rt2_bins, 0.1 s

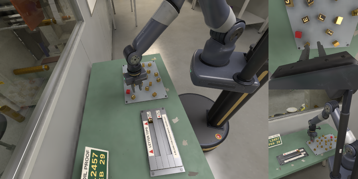R 455 296 59, -1 1 -100, -80 -60 0, 29. Base. Camera 280 733 594, 27 -60 -75, -95 -30 -10

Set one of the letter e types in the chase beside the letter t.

0 138 115 126 128 128 133 188 128 128 128
